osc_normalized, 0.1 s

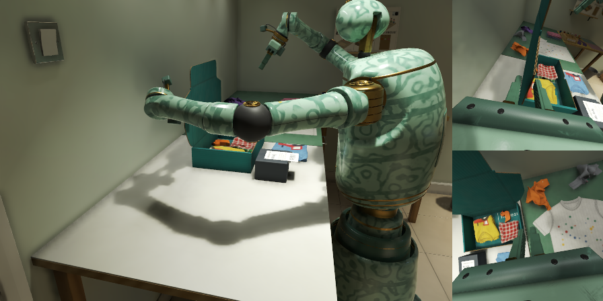R 541 -228 1119, 51 9 -86, 20 -98 1, 11. L 651 238 1001, 18 -91 -37, -98 -19 1, 25. Base. Camera 91 1106 1266, 40 -84 -37, -91 -42 0

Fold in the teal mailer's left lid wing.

[0.027, 0.051, 0.061, 0.012, -0.040, 0.001, 0.74, 0.002, -0.002, -0.001, 0.000, 0.000, 0.000, 0.61, 0.000, 0.000, 0.000]
